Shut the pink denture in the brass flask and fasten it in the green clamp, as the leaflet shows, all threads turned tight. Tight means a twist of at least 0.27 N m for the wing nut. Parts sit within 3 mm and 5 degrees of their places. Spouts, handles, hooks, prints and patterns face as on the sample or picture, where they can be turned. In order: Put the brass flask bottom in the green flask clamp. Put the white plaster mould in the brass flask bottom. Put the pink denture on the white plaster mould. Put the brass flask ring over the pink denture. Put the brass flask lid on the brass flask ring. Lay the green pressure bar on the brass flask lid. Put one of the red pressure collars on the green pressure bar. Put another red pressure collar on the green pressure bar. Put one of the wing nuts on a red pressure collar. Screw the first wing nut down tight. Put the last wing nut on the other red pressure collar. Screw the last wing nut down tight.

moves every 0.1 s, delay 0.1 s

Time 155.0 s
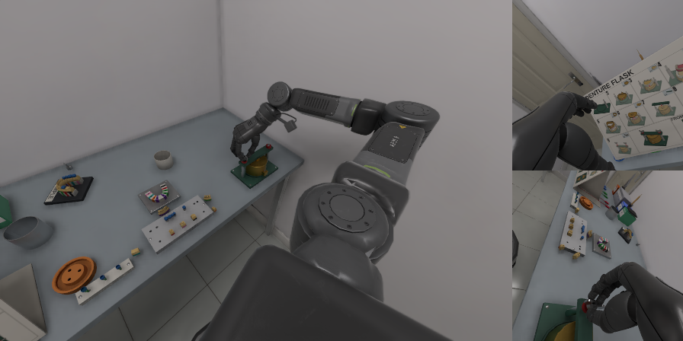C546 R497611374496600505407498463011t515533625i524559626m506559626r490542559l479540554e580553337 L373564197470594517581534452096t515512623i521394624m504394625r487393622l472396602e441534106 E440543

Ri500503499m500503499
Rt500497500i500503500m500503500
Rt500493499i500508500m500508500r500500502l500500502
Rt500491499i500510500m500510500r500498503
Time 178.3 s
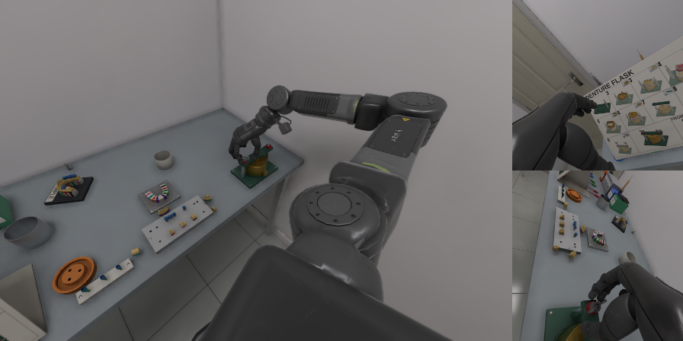C546 R497613373500600499401500484034t515513625i524559626m506566625r490540566l479539560e579548337 L373564197470594517581534452096t515512623i521394624m504394625r487393622l472396602e441534106 E440543

R498499501500536500500t501526495i498492496m499489496r500500498l500500498
R498499501500536500500t503538488i497486493m499483492r500500497
R498499500500534500500t504535485i497485492m499481490r500500497l501500497e502482493
R498499500500533500500t502523490m499485492r500500497
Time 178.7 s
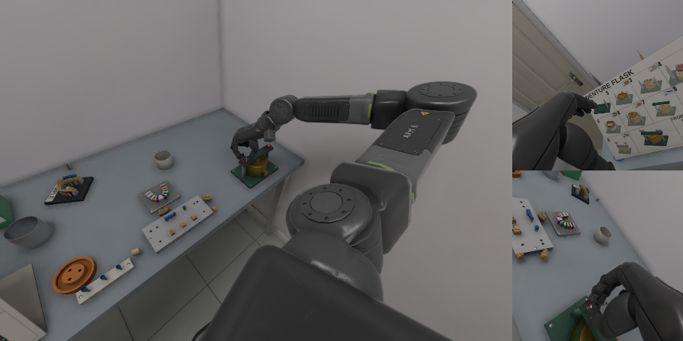C546 R497613373501600499405501532006t517534621i523552623m506559623r490540564l479540558e584541332 L373564197470594517581534452096t515512623i521394624m504394625r487393622l472396602e441534106 E440543

R498498500500533500500t501518494i498487495m499485495r500500497l501501498e500499499
R498498500500534500500t501519493i498486495m499485494r500500497l500500498
R498498501500528500500t502523490i497485494m500483492r500500497l500500498
R498499501500515500500t502528487m499481490r500501497l500500498
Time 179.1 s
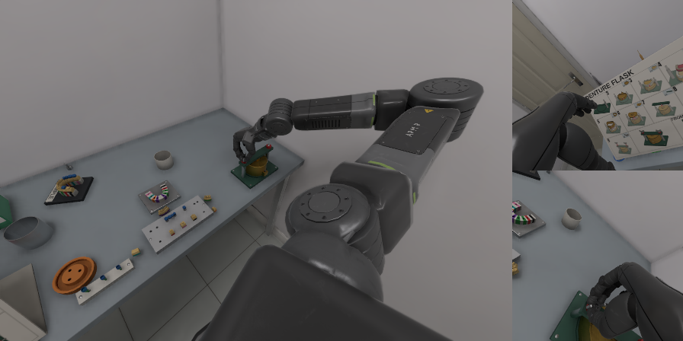C546 R496612373500600499428500570003t516535622i523547622m506558624r490540560l479540555e584539331 L373564197470594517581534452096t515512623i521394624m504394625r487393622l472396602e441534106 E440543

Rt503528486l500501498
R501500501t505533484i498486495m495477489r500501498l500501498
Rl500501498
R502500501500504499500m496477488r500501499
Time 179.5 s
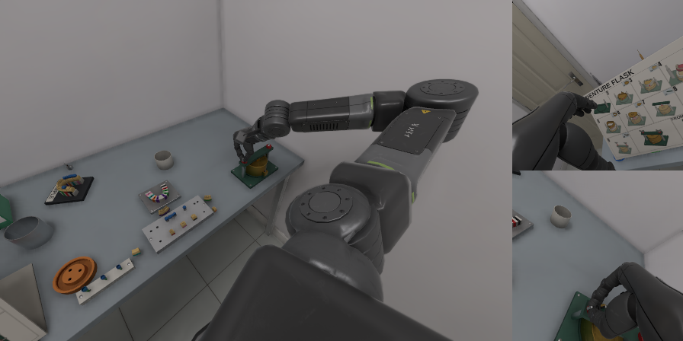C546 R495612373499600500434500575002t514534622i521545623m507557625r490541558l478541552e583540332 L373564197470594518581534452096t515512623i521394624m504394625r487393622l472396602e442534106 E440543

R501501501500516499500t505528487i497490495m499480489r499501499l500501499
R501501501499529499500t503522491i498493496m499483491r499501499
R501501501499537499500t502517494i498497498m500486493r500501499
R500501500500536499500t501513496i498499500m499487494r500502499
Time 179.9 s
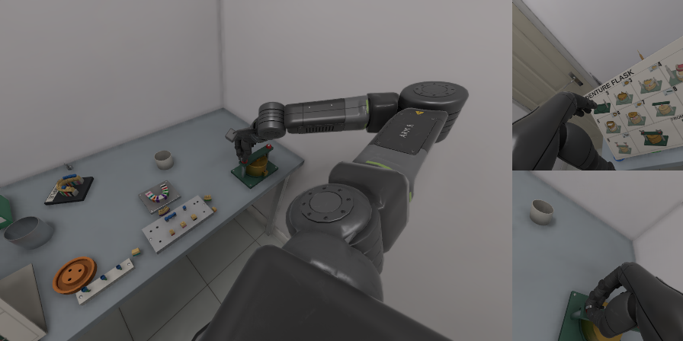C546 R495612374499600500455500589002t516534623i524545623m508557626r490542556l478542551e582541334 L373564197470594517581534452096t515512623i521394624m504394625r487393622l472396602e441534106 E440543

R500501500500523499500t500510497i499500500m497488494
Rt500509498m498489495
Rt501507498i500501500m499490495
Rt501509497i500499500m499489495
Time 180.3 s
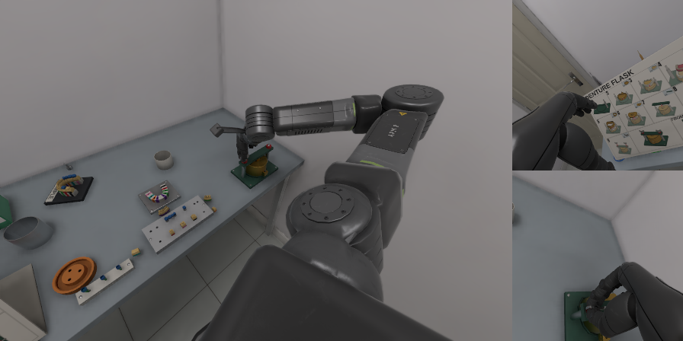C546 R495612374499600501480499598004t515533623i523546624m507557626r490543556l478542551e577545339 L373564197470594517581534452096t515512623i521394624m504394625r487393622l472396602e442534106 E440543

Rt501512496m499487494
Rt501515495i499496498m499486493
Rm499485493
Rm499486493
Rt501514495i499497499
Rt500507498i499499500m499493497
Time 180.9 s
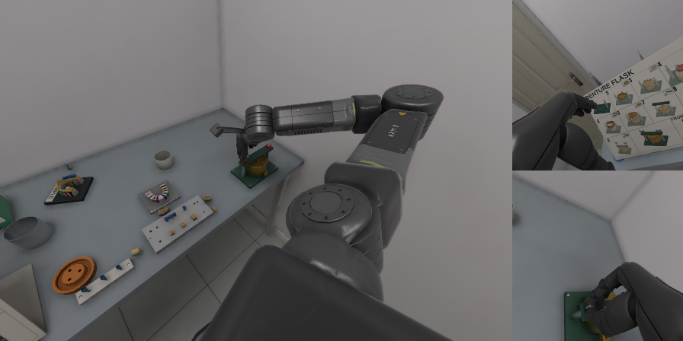C546 R495612374499600501480499598003t516533623i523546624m507557626r490543556l478542551e577545339 L373564197470594517581534452096t515512623i521394624m504394625r487393622l472396602e441534106 E440543

Rt500499500i500500499m499500500
Ri500501500m499501500
Rt500498500i500502500m500501500
Rt500498500i500502500m500502499
R500501499t500496500i500503499m500503499
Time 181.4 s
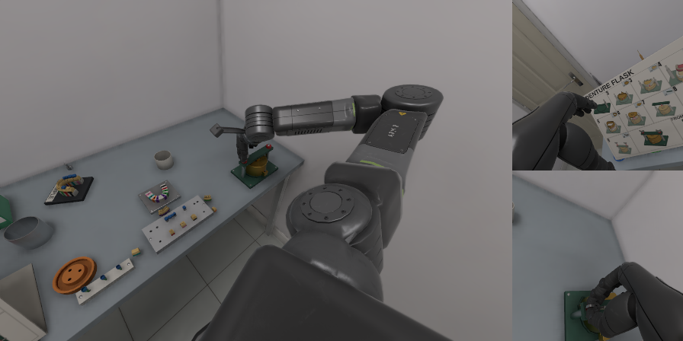C546 R495612374499600500480500598007t516532623i523549624m507560626r490543556l478542551e577545339 L373564197470594517581534452096t515512623i521394624m504394625r487393622l472396602e441534106 E440543

Rt499490501i503517501m500510499r500499502l500500502
Rt499489501i501523501m499514499r500498506l501498505
Rt499493501i500522501m500509500r500498504l501497505
Rt500498500i499509500m500503500r500497504l501498505
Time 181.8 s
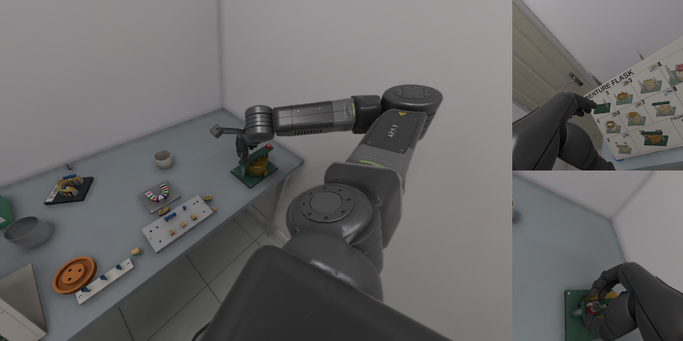C546 R496612374500600500480500598033t515522624i525568625m506572625r490542560l478541554e577545339 L373564197470594518581534452096t515512623i521394624m504394625r487393622l472396602e441534106 E440543

Rt500501500i499501500m500499500r500498504l500500503
Ri500498501l500500502
R499495501l500500502
R499487500r500501502
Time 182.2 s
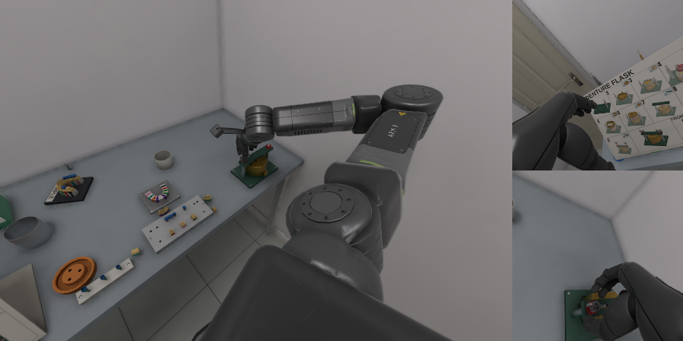C546 R496612374500600500480500598035t515522624i524572625m506572625r490539564l478539558e577545339 L373564197470594518581534452096t515512623i521394624m504394625r487393622l472396602e441534106 E440543

R500481501
R502480501
R503486501
R501493500
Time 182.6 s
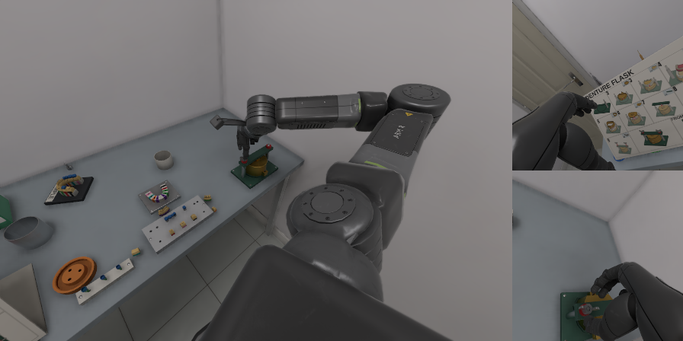C546 R496606374500600500480500598035t515522624i524572626m506572625r490540566l478539560e578544338 L373564197470594517581534452096t515512623i521394624m504394625r487393622l472396602e441534106 E440543

hold
R499499501
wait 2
R499500500500495500500
R499500500500488500500e506499493
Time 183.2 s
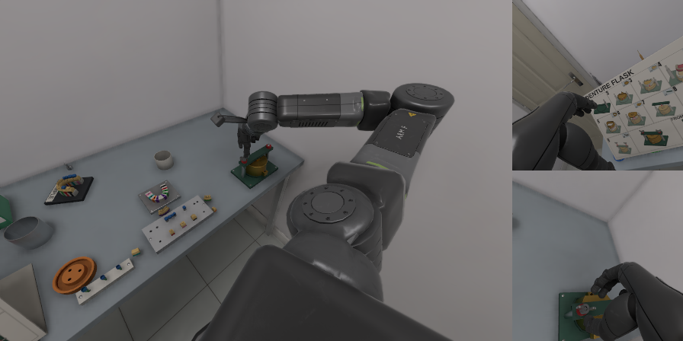C546 R497605374500600500480500598035t515522624i524572626m506572625r490540566l478539560e579544337 L373564197470594518581534452096t515512623i521394624m504394625r487393622l472396602e441534106 E440543

R500500501500480499500
R500499501500474500500
R500499500500470500500
R500500500500467500500
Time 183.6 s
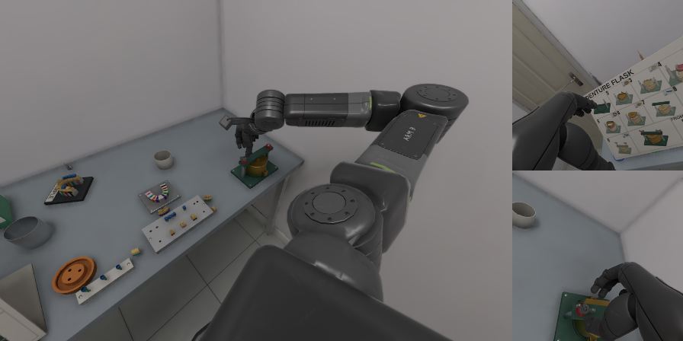C546 R497605374500600500457500590035t515522624i524572626m506572625r490540566l478539560e583542333 L373564197470594518581534452096t515512623i521394624m504394625r487393622l472396602e441534106 E440543

R499500500500466500500
R499499501500467500500e505498494
R500499501500467500500
R500500501500467500500
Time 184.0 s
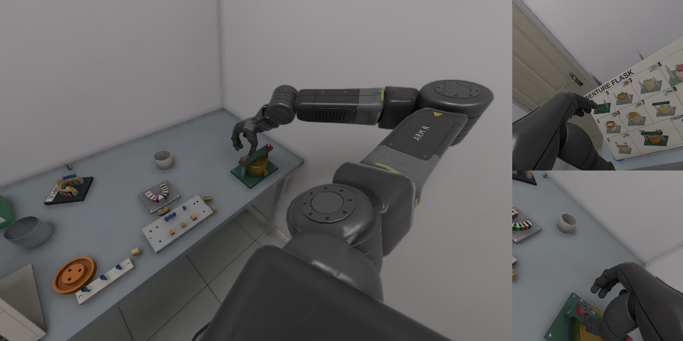C546 R497605374500600500422501562035t515522624i524572626m506572625r490540566l478539560e586539329 L373564197470594518581534452096t515512623i521394624m504394625r487393622l472396602e441534106 E440543

R499500500500466501500
R499500500500466500500
R499499500500466500500
R499499500500466500500
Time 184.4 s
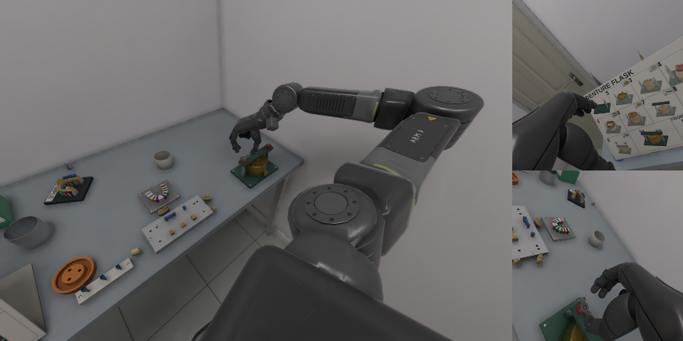C546 R497605374500600500402500522035t515522624i524572626m506572625r490540566l478539560e585543331 L373564197470594518581534452096t515512623i521394624m504394625r487393622l472396602e441534106 E440543

R499500500500466500500
R499500500500466500500
R500500500500466500500
R500499500500466500500
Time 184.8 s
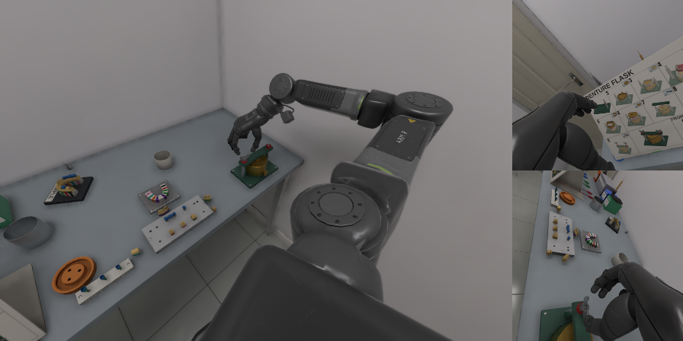C546 R497605374500600500403500476035t515522624i524572626m506572625r490540566l478539560e580548337 L373564197470594518581534452096t515512623i521394624m504394625r487393622l472396602e441534106 E440543

R499499500500466500500
R499500500500466500500
R499500500500467499500
R499500500500467499500
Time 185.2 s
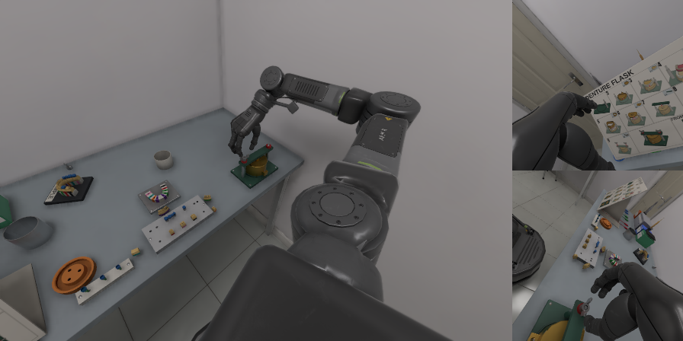C546 R497604374499600500425499434035t515522624i524572626m506572625r490540566l478539560e571552344 L373564197470594517581534452096t515512623i521394624m504394625r487393622l472396602e441534106 E440543

R499500500500467500500
R500500500500467500500
R500500500500467499500
R499500500500468499500
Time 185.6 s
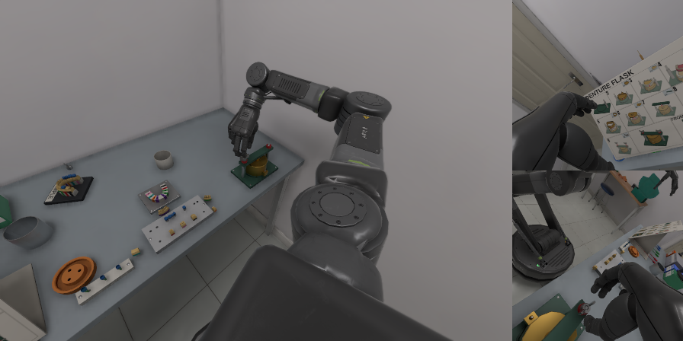C546 R498605374500600499462499408035t515522624i524572626m506572625r490540566l478539560e561555350 L373564197470594517581534452096t515512623i521394624m504394625r487393622l472396602e442534106 E440543

R499501500500470500500
R499502500500475500500t500503500i500496500m500497500
R500508500500485500500t500504500i500494500m500495500
R500515499500493499500t500504500i500494500
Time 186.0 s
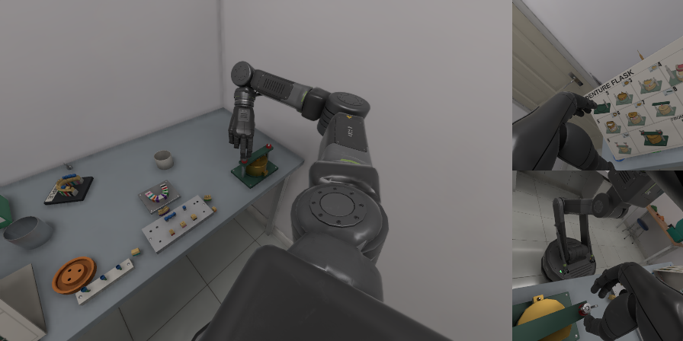C546 R498605374500600499502499400033t515522624i524571626m506571625r490540566l478539560e553558354 L373564197470594517581534452096t515512623i521394624m504394625r487393622l472396602e442534106 E440543

R500517500t500504500i500494500m500495500
R499515500i500494500m500495500
R499509500t500503500i500494500m500495500
R500504499501503500500t500503500i500494500m500495500
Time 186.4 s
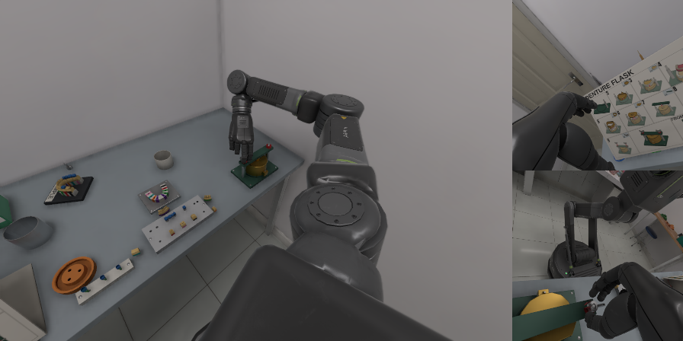C546 R498611374501600499508499400021t515527624i524563626m506565625r490540566l478539560e551559354 L373564197470594517581534452096t515512623i521394624m504394625r487393622l472396602e442534106 E440543

R500500499501516500500t500504500i500495500m500495500
R500499499500529500500t500504500m500498500
R500499499500537500500t500504500m500501499
R499499499500538501500t500502500m500500499
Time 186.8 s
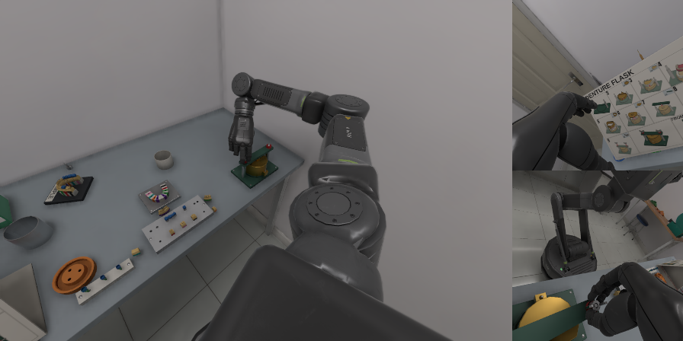C546 R498612374501600500489500401012t515531624i524556626m506561626r490540566l478539560e555558353 L373564197470594517581534452096t515512623i521394624m504394625r487393622l472396602e442534106 E440543

R498499499500538501500t502515495i498491497m499490496r500500499l501500499
R498499498500538500500t504528488i496484493m499482493r500500497l501500497
R498499498500538500500t503523491i497488495m499485494e529489483
R498498499500537500500t502523490r500500497l501500497
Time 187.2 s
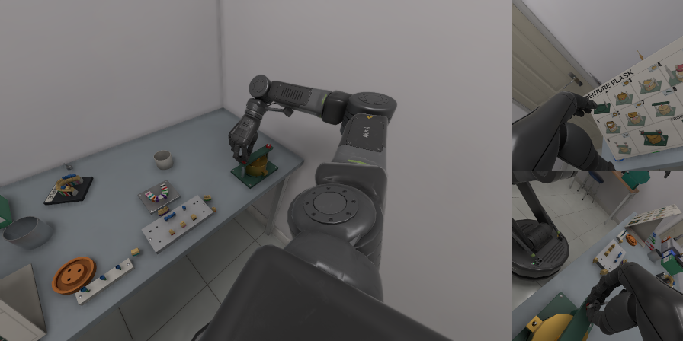C546 R498613373501600499440500420006t516535624i523552625m506560625r490540564l479539558e566553347 L373564197470594517581534452096t515512623i521394624m504394625r487393622l472396602e441534106 E440543

R498498499500538501500t502526488i498488494m499486493r500500497
R498498499500534501500t501523490i498490495m500487494l500500498
R498498499500522500500i497491496r500500497l500500498e515496488
Rt501519492i498496498m500487494l500500498
